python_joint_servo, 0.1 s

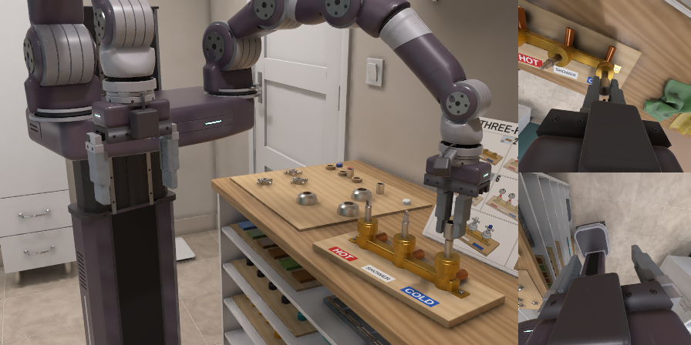R joints 3 2 34 113 0 31 -3, 359 -206 260, 0 0 -100, 0 -100 0, 94. L joints 10 59 18 56 0 48 83, 574 275 133, -1 0 -100, 100 4 -1, 20. Torso joints 856. Base. Camera 1013 -526 491, -74 61 -29, 64 77 -1
right.servo_j([0.060, 0.036, 0.585, 1.972, -0.001, 0.548, -0.059])
right.gripper.move(0.094)
left.servo_j([0.166, 1.023, 0.316, 0.971, -0.003, 0.840, 1.449])
left.gripper.move(0.020)
torso.move(0.856)
base.move(0.000, 0.000, 0.000)

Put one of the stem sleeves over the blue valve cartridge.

left.servo_j([0.166, 1.045, 0.319, 0.960, -0.003, 0.825, 1.449])
left.gripper.move(0.000)
